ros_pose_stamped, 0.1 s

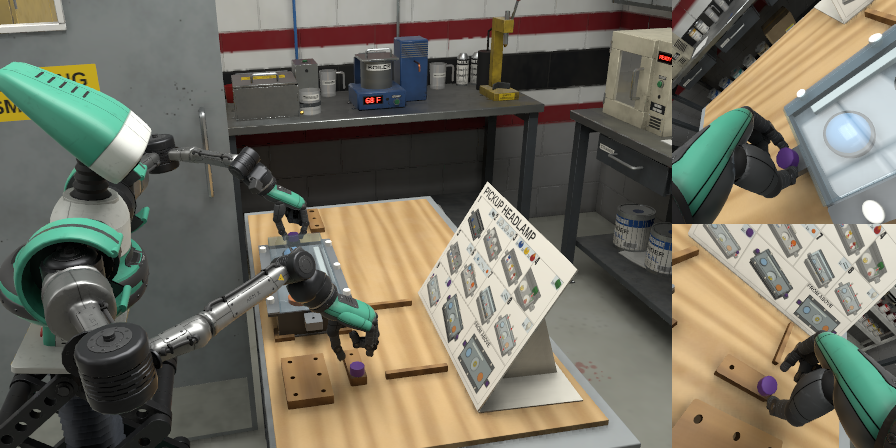R 530 -276 77, 1 1 -100, 100 0 1, 23, tips 15 21 124, 16 73 126, 6 44 74, -10 40 66, -22 39 59. L 471 246 88, 0 0 -100, -100 -1 0, 12, tips 14 -29 124, 15 -66 125, 7 -45 62, -10 -43 56, -22 -42 51. Base. Camera 348 -1269 773, 14 91 -40, 99 -17 -3
right_pose: {position: {x: 0.5296, y: -0.2755, z: 0.0774}, orientation: {x: 0.706, y: 0.708, z: 0.008, w: 0.003}}
right_gripper: {position: 0.0225}
right_thumb: {thumb_x: 0.0151, thumb_y: 0.0207, thumb_z: 0.1244}
right_index: {index_x: 0.0155, index_y: 0.0729, index_z: 0.1257}
right_middle: {middle_x: 0.0062, middle_y: 0.0435, middle_z: 0.0744}
right_ring: {ring_x: -0.0100, ring_y: 0.0400, ring_z: 0.0659}
right_little: {little_x: -0.0215, little_y: 0.0394, little_z: 0.0591}
left_pose: {position: {x: 0.4709, y: 0.2462, z: 0.0882}, orientation: {x: 0.710, y: -0.704, z: 0.002, w: 0.000}}
left_gripper: {position: 0.0115}
left_thumb: {thumb_x: 0.0143, thumb_y: -0.0293, thumb_z: 0.1239}
left_index: {index_x: 0.0148, index_y: -0.0664, index_z: 0.1250}
left_middle: {middle_x: 0.0066, middle_y: -0.0451, middle_z: 0.0625}
left_ring: {ring_x: -0.0098, ring_y: -0.0428, ring_z: 0.0560}
left_little: {little_x: -0.0218, little_y: -0.0417, little_z: 0.0506}
base: {forward: 0.0000, left: 0.0000, turn_left: 0.000}

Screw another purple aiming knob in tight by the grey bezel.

right_pose: {position: {x: 0.5301, y: -0.2751, z: 0.0744}, orientation: {x: 0.705, y: 0.709, z: 0.008, w: 0.002}}
right_gripper: {position: 0.0222}
right_thumb: {thumb_x: 0.0152, thumb_y: 0.0205, thumb_z: 0.1244}
right_index: {index_x: 0.0154, index_y: 0.0730, index_z: 0.1257}
right_middle: {middle_x: 0.0058, middle_y: 0.0430, middle_z: 0.0740}
right_ring: {ring_x: -0.0100, ring_y: 0.0407, ring_z: 0.0652}
right_little: {little_x: -0.0210, little_y: 0.0395, little_z: 0.0592}
left_pose: {position: {x: 0.4708, y: 0.2463, z: 0.0883}, orientation: {x: 0.710, y: -0.704, z: 0.002, w: 0.000}}
left_gripper: {position: 0.0000}
left_thumb: {thumb_x: 0.0152, thumb_y: -0.0422, thumb_z: 0.1201}
left_index: {index_x: 0.0170, index_y: -0.0538, index_z: 0.1214}
left_middle: {middle_x: 0.0066, middle_y: -0.0452, middle_z: 0.0624}
left_ring: {ring_x: -0.0099, ring_y: -0.0430, ring_z: 0.0560}
left_little: {little_x: -0.0215, little_y: -0.0417, little_z: 0.0505}
base: {forward: 0.0001, left: 0.0000, turn_left: 0.000}
